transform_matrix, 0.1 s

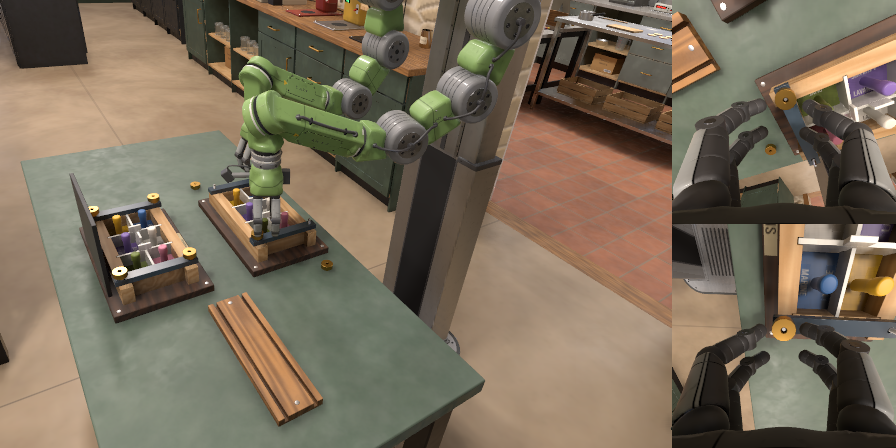R 431 -197 91, 0 0 -100, 100 6 0, 36, tips 18 -26 147, 18 26 147, -18 26 147, -18 -26 147. L 554 76 109, 0 0 -100, -43 -90 0, 40, tips 19 28 147, 18 -28 147, -18 -27 147, -18 28 147. Base. Camera 964 850 697, -51 -66 -55, -82 57 9
right matrix: -0.055 0.998 0.001 0.431 0.998 0.055 0.002 -0.197 0.002 0.001 -1.000 0.091; gripper: 0.036; thumb: 0.018 -0.026 0.147; index: 0.018 0.026 0.147; middle: -0.018 0.026 0.147; ring: -0.018 -0.026 0.147
left matrix: 0.901 -0.433 0.000 0.554 -0.433 -0.901 0.001 0.076 0.000 -0.001 -1.000 0.109; gripper: 0.040; thumb: 0.019 0.028 0.147; index: 0.018 -0.028 0.147; middle: -0.018 -0.027 0.147; ring: -0.018 0.028 0.147
base: 0.000 0.000 0.000

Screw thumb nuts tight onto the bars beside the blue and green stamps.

right matrix: -0.533 0.846 0.002 0.439 0.846 0.533 0.003 -0.194 0.001 0.004 -1.000 0.090; middle: -0.018 0.025 0.147; ring: -0.018 -0.026 0.146
left matrix: 0.946 -0.323 -0.001 0.551 -0.323 -0.946 0.001 0.079 -0.001 -0.001 -1.000 0.123; gripper: 0.044; thumb: 0.019 0.030 0.147; index: 0.018 -0.030 0.146; middle: -0.018 -0.030 0.147; ring: -0.018 0.030 0.147
